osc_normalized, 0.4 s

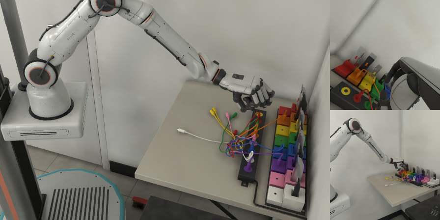R 862 -99 121, 46 -26 -85, 78 -34 53, 13, tips 24 42 154, 24 91 157, 9 62 105, -14 57 94, -30 56 84. Base. Camera 392 -1119 919, 8 79 -61, 100 -9 2

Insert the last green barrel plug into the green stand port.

[-0.098, 0.205, -0.059, 0.391, -0.049, -0.367, 0.82, 0.000, 0.000, 0.000, 0.000, 0.000, 0.000, 0.000, 0.000, 0.000, 0.000, 0.000, 0.000, 0.000, 0.000, 0.000, 0.000, 0.000, 0.000]
